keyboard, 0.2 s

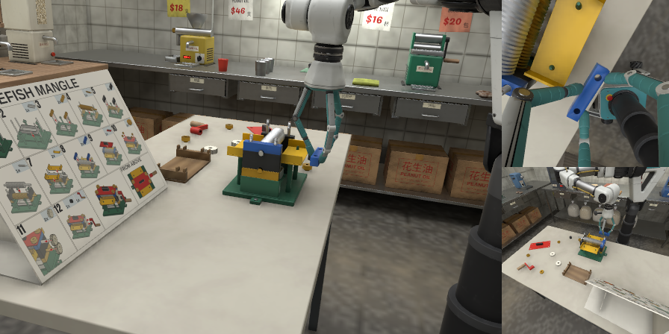R 166 293 945, 1 100 4, 95 0 -32, 40, tips 0 -9 200, 31 16 199, -31 16 200. Base. Camera 413, 2 34 94, 100 -6 0

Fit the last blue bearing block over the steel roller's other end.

> a13 r27 w28 e17 x15
